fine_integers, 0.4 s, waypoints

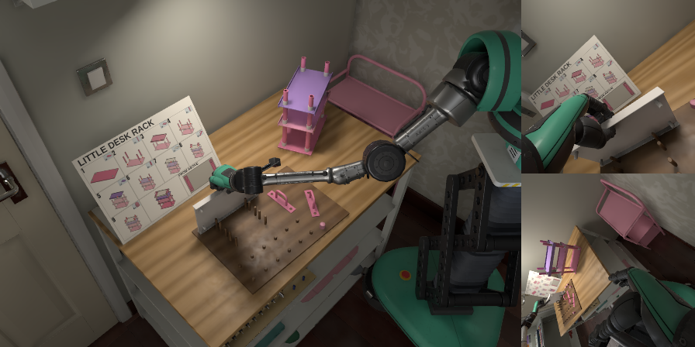R 306 -50 255, -49 86 -13, 64 26 -72, 96, tips 15 -12 123, 21 106 124, 4 106 125, -13 107 122, -28 104 102. L 23 836 132, 15 14 -98, -73 -65 -20, 0, tips 16 -41 124, 26 -54 124, 5 -54 124, -10 -40 62, -21 -40 56. Base. Camera -848 728 1152, 68 0 -74, 0 -100 -1
30574,-5030,25472,-13700,-10134,-1767,9600,1497,-1206,12306,2109,10566,12423,398,10634,12532,-1252,10670,12162,-2813,10437,10222,2346,83641,13168,-26958,12010,-1240,0,1564,-4073,12352,2605,-5393,12414,530,-5393,12450,-973,-4017,6180,-2113,-3993,5596,0,0,0

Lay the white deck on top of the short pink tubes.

30574,-5067,25469,-13698,-10132,-1768,9600,1492,-1200,12307,2112,10562,12425,393,10631,12533,-1256,10666,12164,-2816,10434,10224,2315,83575,20330,-26390,12662,833,0,1881,-7196,10692,2034,-4012,11760,469,-3833,11583,-969,-4068,5765,-2096,-4032,5295,0,8,0
